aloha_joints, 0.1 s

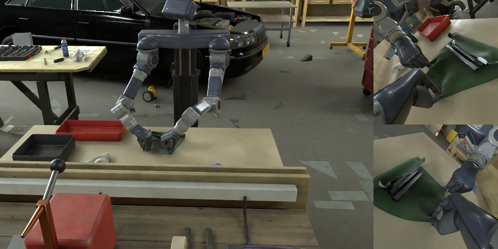R joints 33 45 -42 68 64 -91 -70, 530 -174 833, 0 -1 -100, 15 99 -1, 0, tips 14 41 122, 16 54 123, 7 45 62, -10 43 56, -22 42 51. L joints -12 53 -10 44 44 -89 -78, 553 -46 835, 1 0 -100, 15 99 0, 0, tips 9 -40 124, 18 -47 124, 6 -45 63, -10 -43 56, -22 -42 51. Torso joints 563. Base. Camera 2168 138 1744, -90 -5 -43, -5 100 -1
[-0.217, 0.925, -0.169, 0.775, 0.767, -1.551, -1.355, 0.00, 0.009, -0.040, 0.124, 0.018, -0.047, 0.124, 0.006, -0.045, 0.063, -0.010, -0.043, 0.056, -0.022, -0.042, 0.051, 0.576, 0.777, -0.735, 1.194, 1.116, -1.593, -1.227, 0.00, 0.014, 0.041, 0.122, 0.016, 0.054, 0.123, 0.007, 0.045, 0.062, -0.010, 0.043, 0.056, -0.022, 0.042, 0.051, 0.563, 0.000, 0.000, 0.000]

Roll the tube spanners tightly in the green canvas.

[-0.216, 0.917, -0.169, 0.793, 0.766, -1.551, -1.354, 0.00, 0.019, -0.070, 0.110, 0.023, -0.021, 0.109, 0.006, -0.045, 0.062, -0.010, -0.043, 0.056, -0.022, -0.042, 0.051, 0.580, 0.771, -0.737, 1.206, 1.110, -1.590, -1.228, 0.00, 0.018, 0.063, 0.112, 0.021, 0.034, 0.113, 0.006, 0.045, 0.063, -0.010, 0.043, 0.056, -0.021, 0.042, 0.051, 0.563, 0.000, 0.000, 0.000]
